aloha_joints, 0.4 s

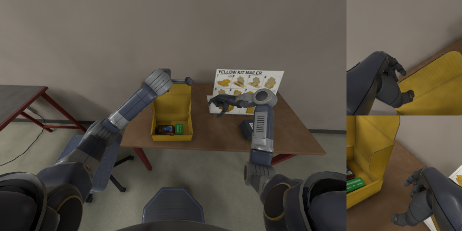R joints 41 37 -26 87 58 -88 -25, 539 -230 172, 0 34 -94, 86 48 17, 47, tips 15 5 124, 15 89 125, 6 44 74, -10 40 66, -21 39 60. L joints 10 60 -54 95 6 -88 49, 604 28 289, 38 0 -93, -93 -1 -38, 22, tips 15 -21 124, 15 -73 125, 6 -43 74, -10 -40 65, -21 -39 59. Torso joints 608. Base. Head 0 52. Camera 110 -1 663, 62 0 -78, 0 -100 0
[0.183, 1.041, -0.946, 1.655, 0.102, -1.538, 0.864, 0.23, 0.015, -0.021, 0.124, 0.015, -0.073, 0.125, 0.006, -0.043, 0.074, -0.010, -0.040, 0.065, -0.021, -0.039, 0.059, 0.717, 0.640, -0.452, 1.526, 1.010, -1.543, -0.432, 0.49, 0.015, 0.005, 0.124, 0.015, 0.089, 0.125, 0.006, 0.044, 0.074, -0.010, 0.040, 0.066, -0.021, 0.039, 0.060, 0.608, 0.000, 0.000, 0.000, -0.001, 0.899]

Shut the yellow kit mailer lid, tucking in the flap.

[0.217, 0.972, -1.009, 1.722, 0.007, -1.506, 0.906, 0.01, 0.016, -0.033, 0.122, 0.016, -0.060, 0.123, 0.006, -0.044, 0.073, -0.010, -0.040, 0.064, -0.021, -0.039, 0.059, 0.717, 0.639, -0.452, 1.525, 1.009, -1.541, -0.434, 0.49, 0.015, 0.004, 0.124, 0.015, 0.089, 0.125, 0.006, 0.044, 0.074, -0.010, 0.040, 0.066, -0.021, 0.039, 0.060, 0.609, 0.000, 0.000, 0.000, -0.001, 0.899]
